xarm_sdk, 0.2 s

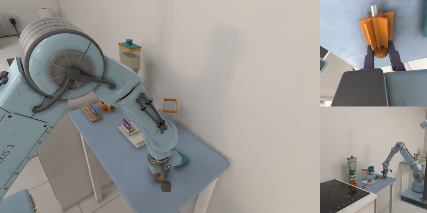R 530 -40 18, 0 0 -100, 97 -23 0, 28. Base. Camera 260 -329 564, 56 62 -55, 76 -64 6
arm.set_servo_cartesian([529.5, -39.6, 18.2, 179.9, -0.1, 76.4])
arm.set_gripper_position(333)
base.move(0.0, 0.0, 0.0)

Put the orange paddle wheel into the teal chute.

arm.set_servo_cartesian([529.9, -38.9, 25.2, 179.9, -0.1, 75.7])
arm.set_gripper_position(0)
base.move(0.0, -0.1, 0.0)
